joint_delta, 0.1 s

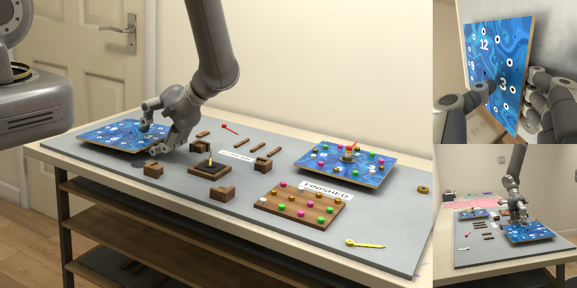R joints 4 52 -6 110 47 64 4, 525 117 57, -7 69 -72, 8 -72 -69, 27, tips 0 -26 176, 30 24 178, 0 24 178, -30 24 178. Torso joints 821. Base. Camera -284 -695 487, 75 56 -36, 61 -79 6

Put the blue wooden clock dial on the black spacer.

R539518517481472557471493t500504500i500494500m500495500r500495500
